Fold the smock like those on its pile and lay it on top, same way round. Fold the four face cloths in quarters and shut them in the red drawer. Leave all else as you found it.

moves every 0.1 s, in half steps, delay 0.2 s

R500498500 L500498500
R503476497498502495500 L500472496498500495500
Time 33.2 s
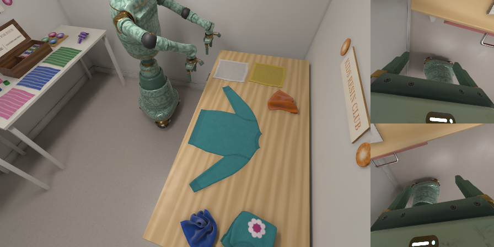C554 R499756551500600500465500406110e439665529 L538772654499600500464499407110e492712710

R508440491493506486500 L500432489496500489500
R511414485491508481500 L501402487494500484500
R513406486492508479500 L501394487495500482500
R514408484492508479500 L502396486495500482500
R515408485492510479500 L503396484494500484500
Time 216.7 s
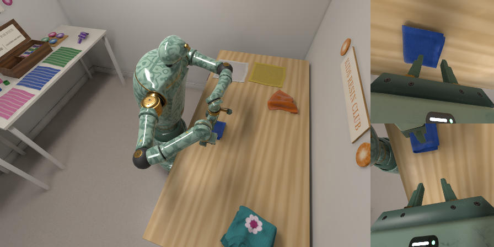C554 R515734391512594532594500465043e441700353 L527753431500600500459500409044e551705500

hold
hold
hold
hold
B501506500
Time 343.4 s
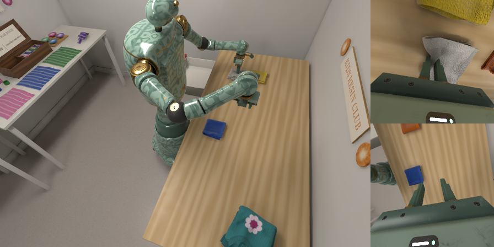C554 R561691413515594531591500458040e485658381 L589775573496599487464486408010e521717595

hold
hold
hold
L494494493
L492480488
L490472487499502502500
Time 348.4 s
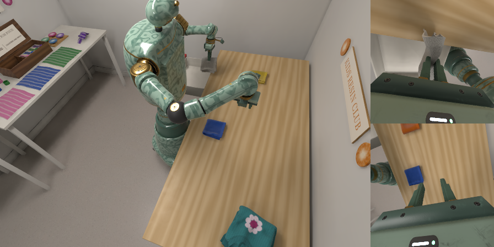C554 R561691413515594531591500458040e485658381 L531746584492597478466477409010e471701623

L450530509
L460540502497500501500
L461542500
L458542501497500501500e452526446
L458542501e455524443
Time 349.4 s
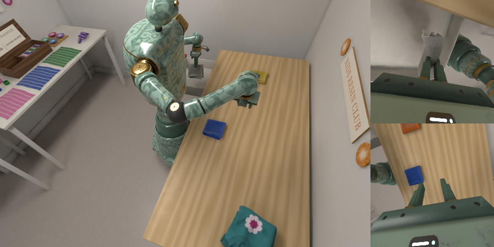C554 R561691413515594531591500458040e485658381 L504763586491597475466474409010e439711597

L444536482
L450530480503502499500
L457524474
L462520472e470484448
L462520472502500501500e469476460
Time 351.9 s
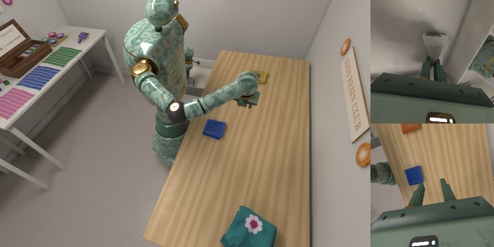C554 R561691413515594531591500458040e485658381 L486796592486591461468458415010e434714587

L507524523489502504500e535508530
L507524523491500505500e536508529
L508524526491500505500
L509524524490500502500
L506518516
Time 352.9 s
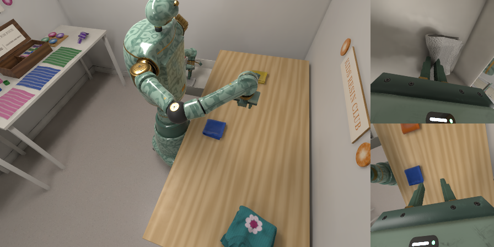C554 R561691413515594531591500458040e485658381 L489806601482585450470447421010e449719596

L501502503
L504506506497502501508
L506500511
L506492516500500500504
L506482520500500500500
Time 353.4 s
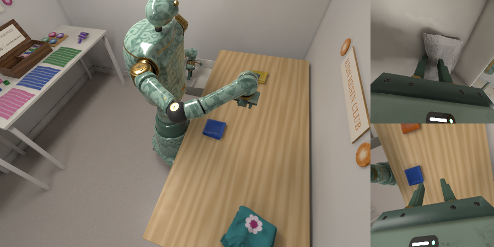C554 R561691413515594531591500458040e485658381 L490806601481584449470445422028e450719597

L507476523
L507472523
L506472520
L506472520
L505472518500500500503
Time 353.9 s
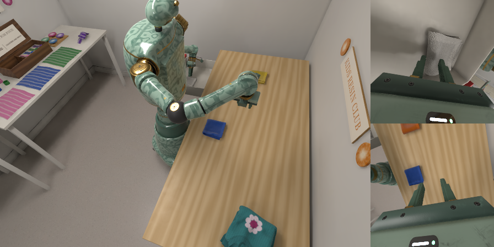C554 R561691413515594531591500458040e485658381 L492801607481584449470445422032e451717601

L506480511
hold
L499498502
hold
hold
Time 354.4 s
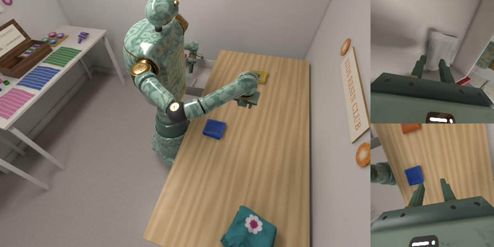C554 R561691413515594531591500458040e485658381 L493796610481584449470445422035e451714605

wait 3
L500500500
hold
hold
L531468498506496492505e486494498
L561436496511492481511e474486500
L572420494513490475500e471480501
L573422493512490477500e480482502
L573436488509490480500e495494502
L573452482504492480500
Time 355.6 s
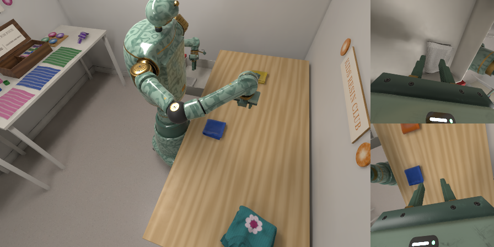C554 R561691413515594531591500458040e485658381 L503785610492589454468455417035e447711605

L575460478504494482500
L573460477505496485500
L573460477505496485500e526512505
L573460477503496484500e528516501
L573460477503496484500e531516503
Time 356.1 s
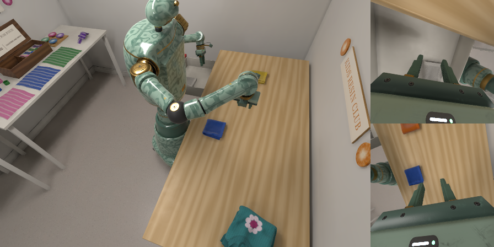C554 R561691413515594531591500458040e485658381 L522772605510591461467466412046e449711606

L573462477505496485500e535514504
L578472475506496487500e548516506
L583482471504498491500e562516508
L586486468503498493500e571516507
L587486466503498493500e574516506
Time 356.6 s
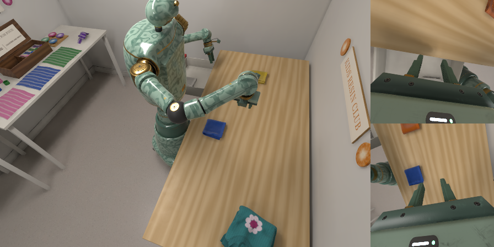C554 R561691413515594531591500458040e485658381 L543763599523591465466474409046e459715608

L584486467503500493500e575514502
L584486467503500493500e577510499
L586486468503498493500e579508493
L586486468503498493500e579508489
L586486468503498493500e579506484
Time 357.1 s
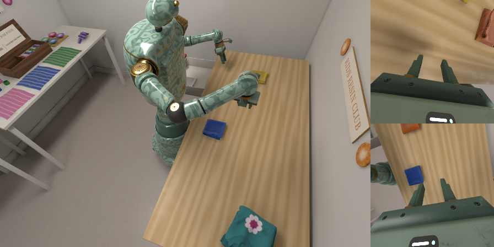C554 R561691413515594531591500458040e485658381 L566760590529590468465479409046e479719609

L586486468505498493500e579502480
L586488468505498493500e578500475
L586488468503500493500e578500471
L586496468e580498463
L589504467e583494455
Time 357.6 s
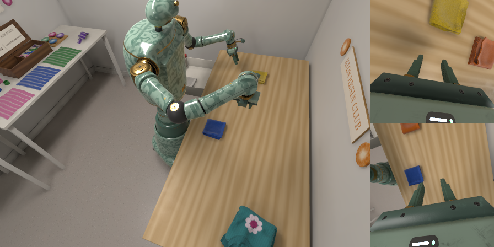C554 R561691413515594531591500458040e485658381 L589757581534590472466484407046e500720605

L591508466e583490449
L590510465501498498500e583484445
L590508465e583476440
L584508467
L553506479
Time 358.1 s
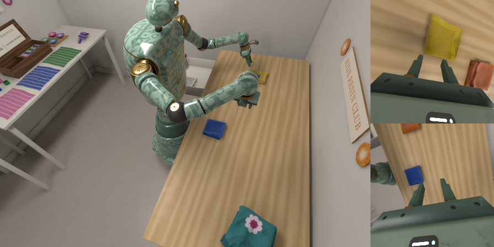C554 R561691413515594531591500458040e485658381 L616758571536589472466485407046e527716589

hold
hold
hold
L513530495502500505500
L524556491504502511500
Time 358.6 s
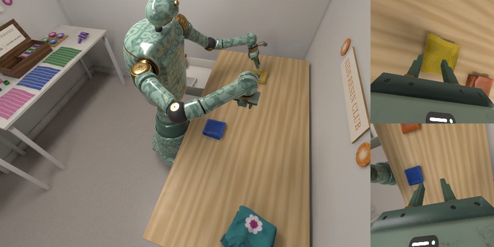C554 R561691413515594531591500458040e485658381 L625759568536589472465485407046e533713585

L519552491502502510500
L509536495
L503528499
L503524499
L503514499
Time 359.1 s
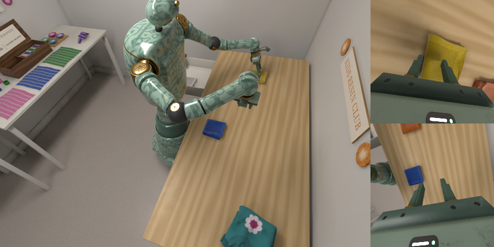C554 R561692413515594531591500458040e485658381 L629769566530591473465484408046e540708578

hold
hold
hold
L499500502
hold
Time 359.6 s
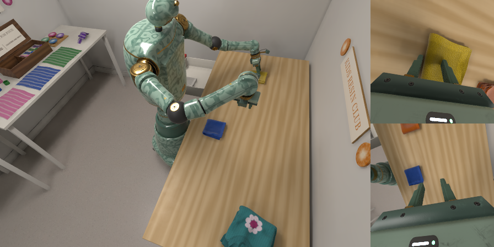C554 R561691413515594531591500458040e485658381 L629772565530591473465484408046e542707577

L500500500
L500504500
L500506500
L500508500
L498508499
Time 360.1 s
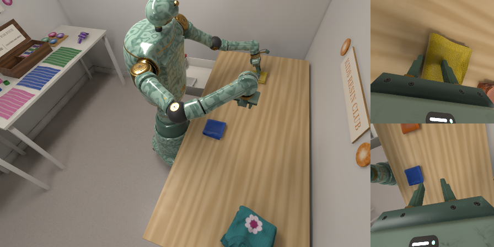C554 R561691413515594531591500458040e485658381 L629773566530591473465484408046e542707576

L497508501
L497508501
L500508500
hold
hold
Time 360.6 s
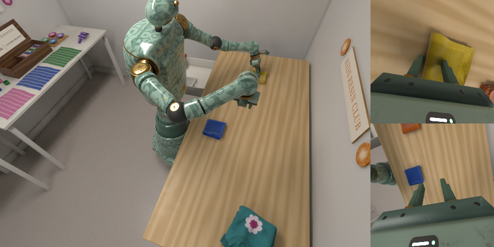C554 R561691413515594531591500458040e485658381 L629775566531591473465484408046e542706576

L499506502
hold
L498506499
hold
L498506499503500499495
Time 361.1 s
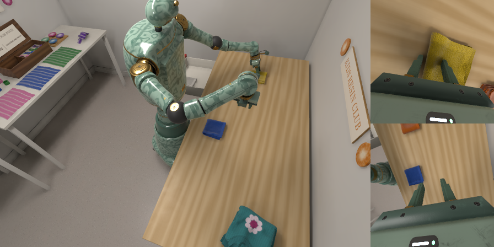C554 R561691413515594531591500458040e485658381 L629775565531591473465484408046e543705575

hold
L498508499502500501494
L496508498
L497508497502500501495
L497508497
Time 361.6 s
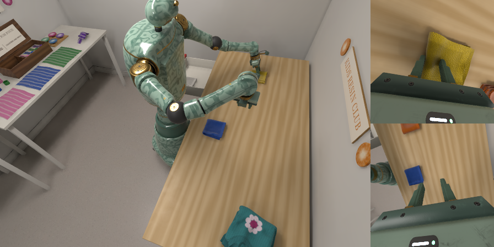C554 R561691413515594531591500458040e485658381 L629775565531591473465484408036e543706575

L497508497502500501495
L497508497
L497508497502500501495
hold
L497508497500500500495
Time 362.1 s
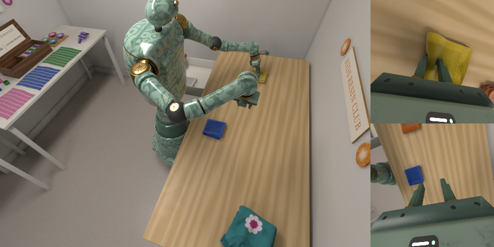C554 R561691413515594531591500458040e485658381 L629775564531591473465484407023e542707575

L495508496
L495510496502500501490
L494508493502500501490
L493510490499500502494
L495510491499500502494
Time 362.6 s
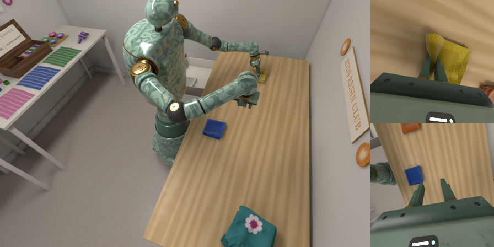C554 R561691413515594531591500458040e485658381 L629775564532591474466485407012e541708576

L494512493501502503495
L494510493501502503495
L493510495499500502495
hold
hold
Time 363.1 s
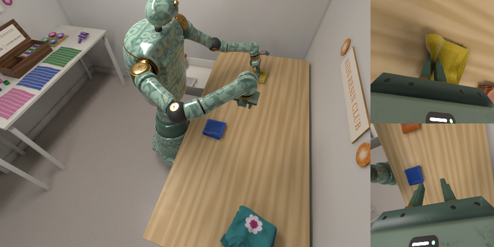C554 R561691413515594531591500458040e485658381 L629774563532591474465485407009e541708576

hold
L492498494
L490484489501502503500
L490474487501502503500
L490466487
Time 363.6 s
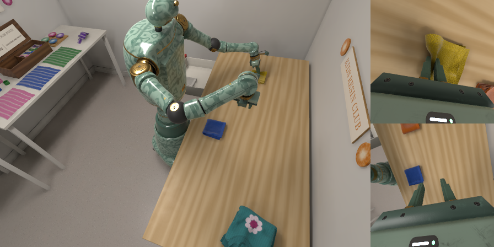C554 R561691413515594531591500458040e485658381 L628773562531591474466485407009e540709576

L488452484499500502500
L482442481
L482436481
L479438482
L469442491
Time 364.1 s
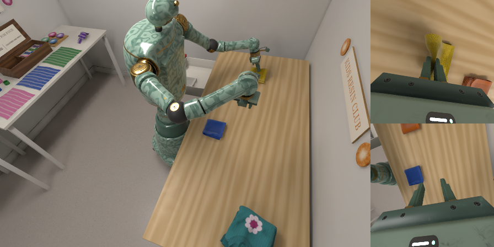C554 R561691413515594531591500458040e485658381 L624762558530592474466485407009e536712578

L458450501497500501500
L453452508497500503500
L450456509497502503500
L438472517497502503500
L424490524
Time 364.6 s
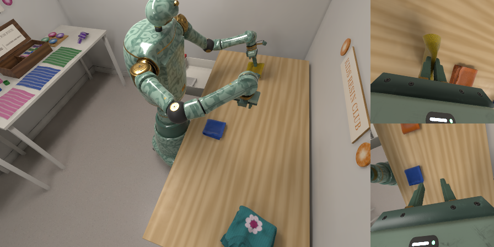C554 R561691413515594531591500458040e485658381 L615747558530592473466484407009e531715584

L419498530e433520547
L418500532497500503500e431518544
L419502530e429512543
L419502530497502503500e427508542
L419500530e425504537
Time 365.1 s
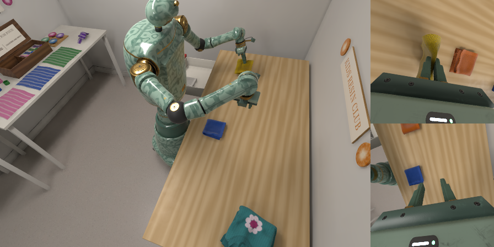C554 R561691413515594531591500458040e485658381 L596745565529591472466482408009e516719596

L418500532497502501500e422502534
L419500530e420500528
L419502530497500503500e421500522
L419500530e419498515
L418500532e417498510
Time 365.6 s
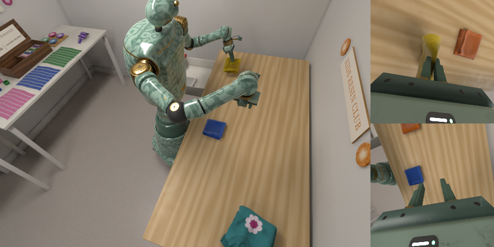C554 R561691413515594531591500458040e485658381 L575745573529591470466481408009e496721605

L418500532497502501500e415496504
L419502530e415494500
L427502527497500503500e422492494
L432504525497500503500e430492491
L435504524497500503500e432490486
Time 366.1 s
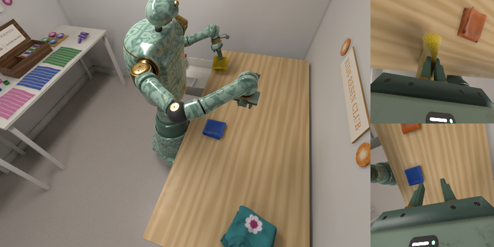C554 R561691413515594531591500458040e485658381 L554745582528591469466479408009e473720606

L436504522e433490484
L438504523497500501500e436488481
L438504523495500502500e437488479
L438504523e441484476
L440504522e447484477
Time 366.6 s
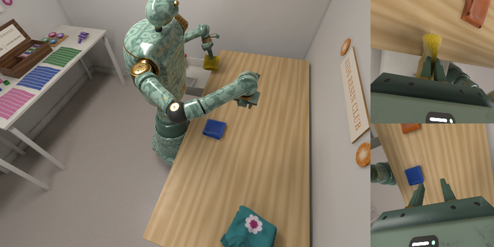C554 R561691413515594531591500458040e485658381 L536746588527590466466476409009e455718602

L463502514e467490486
L487500505497500501500
hold
hold
hold
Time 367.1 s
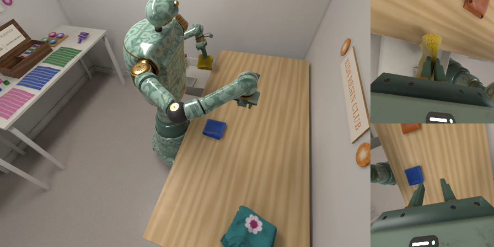C554 R561691413515594531591500458040e485658380 L527747592526590465466474409009e444715597

hold
hold
hold
hold
hold
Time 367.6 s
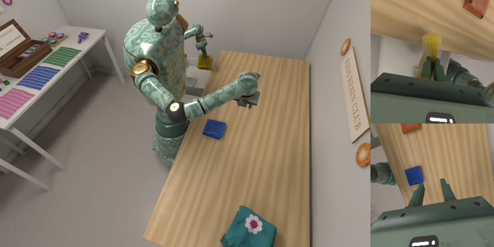C554 R561691413515594531591500458040e485658381 L527747592526590465466474409009e444715598

hold
hold
hold
hold
hold
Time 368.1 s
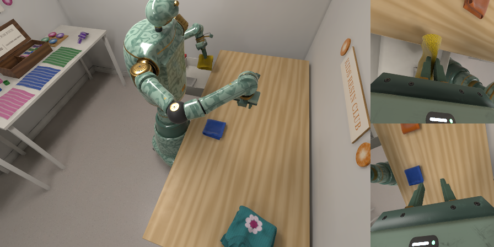C554 R561691413515594531591500458040e485658381 L527747592526590465466474409009e444715598

hold
hold
hold
hold
hold
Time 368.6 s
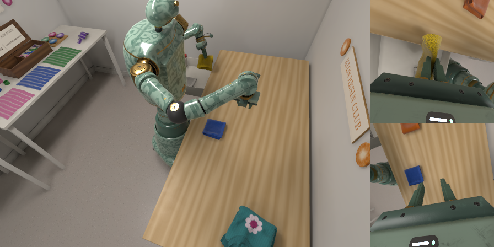C554 R561691413515594531591500458040e485658381 L527747592526590465466474409009e444715598

hold
hold
hold
hold
hold
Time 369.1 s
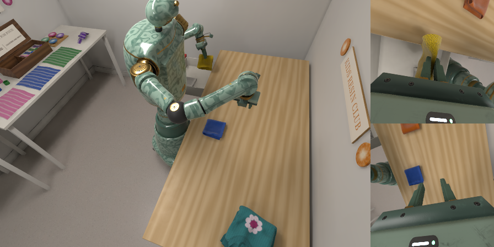C554 R561691413515594531591500458040e485658381 L527747592526590465466474409009e444715598

hold
hold
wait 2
Le497492507
Le491474525
Le486458537
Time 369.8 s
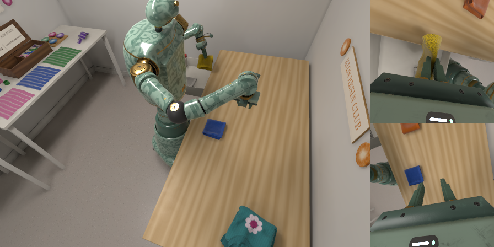C554 R561691413515594531591500458040e485658381 L527747592527590465466474409009e444715598

L498500499e486450542
L490510498e481460524
L468532493496502498500
L457548483
L464554467
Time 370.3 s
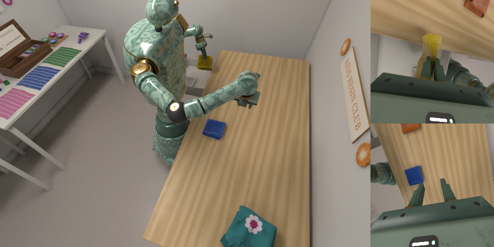C554 R561691413515594531591500458040e485658381 L525748591526590465466474409009e441706605

L477552457
L481550453502500501500e485532430
L481550453
L481550453503500499500
L482546455
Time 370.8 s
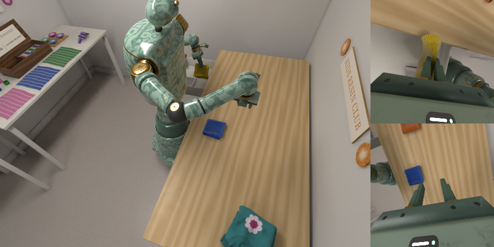C554 R561691413515594531591500458040e485658381 L517763582527589464466474410009e433712589

L484536458e484504452
L485526459503500499500e484498456
L485522460e484496458
L485520459503500499500e483492469
L485522459e483488484
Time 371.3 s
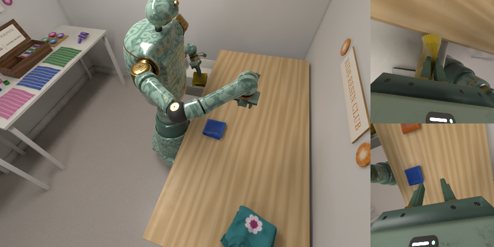C554 R561691413515594531591500458040e485658381 L513773570528590466465477409009e429715573

L488524468e488488501
L497530488497500501500e499496522
L506532507496500500500e511506529
L509526519495500502500
L510518522495500502500
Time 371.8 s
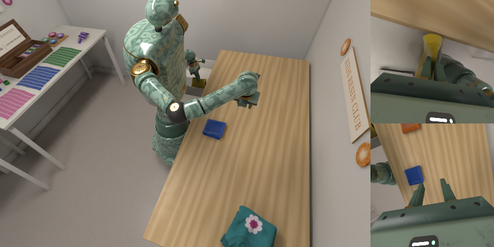C554 R561691413515594531591500458040e485658381 L511780563528590466466477409009e426713570

L512516523495500502500
L512516523493500501500
L512516523492500503500
L511516525492500503500
L511518525492500503500
